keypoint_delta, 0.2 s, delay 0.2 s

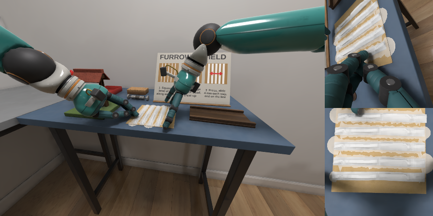R 18 171 342, -42 90 8, 11 -3 99, 126, tips 0 -89 137, 12 87 138, -12 88 138. L -115 181 309, 65 70 30, -36 63 -68, 0, tips 0 -26 138, 12 -24 155, -12 -24 156. Base. Head -5 25. Camera 989, 0 42 91, 100 0 0

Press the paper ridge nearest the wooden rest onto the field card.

R500503500499500500499501500t500505503i500495503m500496502 L501501500499500500499500500t500493493i500506500m500506499 B500500500
